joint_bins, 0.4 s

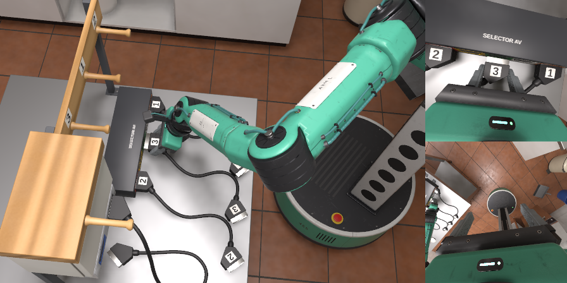R joints 129 14 -94 86 -52 98 -107, 502 26 547, 0 0 -100, 0 -100 0, 110. L joints 28 94 -69 107 39 -39 83, 437 646 33, 40 29 -87, 58 -81 -1, 52. Torso joints 748. Camera -38 1025 1209, 27 -37 -89, -76 -65 4

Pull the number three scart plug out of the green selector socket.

127 126 127 125 127 128 127 255 126 123 126 123 123 130 131 97 128
